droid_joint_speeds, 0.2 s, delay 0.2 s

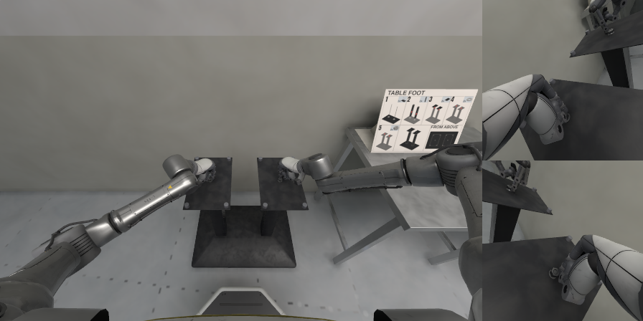R joints 61 56 -105 95 1 -19 89, 639 -193 725, 7 5 -100, 82 57 8, 0, tips 22 48 87, 18 55 135, 7 47 80, -11 44 71. L joints 26 36 -46 102 29 -51 21, 629 141 725, 8 -5 -100, -81 57 -9, 0, tips 22 -47 87, 18 -59 137, 6 -47 80, -11 -43 72. Torso joints 707. Base. Head 0 48. Camera 136 -1 1404, 67 0 -75, 0 -100 0

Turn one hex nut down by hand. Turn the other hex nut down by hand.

[-0.03, -0.03, 0.02, 0.06, 0.01, -0.09, -0.02, 1.00, 0.000, 0.000, 0.000, 0.005, -0.006, -0.004, 0.000, 0.000, 0.000, 0.000, 0.000, 0.000, 0.05, 0.05, 0.01, -0.09, 0.12, 0.07, -0.07, 1.00, 0.000, 0.000, 0.000, -0.001, 0.015, -0.007, 0.000, 0.000, 0.000, 0.000, 0.000, 0.000, 0.003, -0.002, 0.000, 0.01, 0.00, 0.00]
